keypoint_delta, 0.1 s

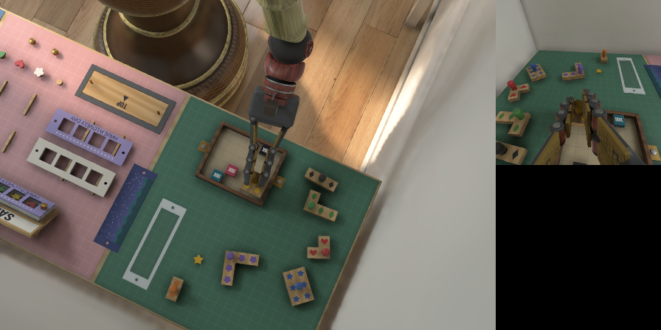R 26 1222 253, -23 53 -82, -96 -1 26, 14. Base. Camera 1310, 1 98 22, 100 -1 0

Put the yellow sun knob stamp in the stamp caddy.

R500514500486501505513501497 B500500500
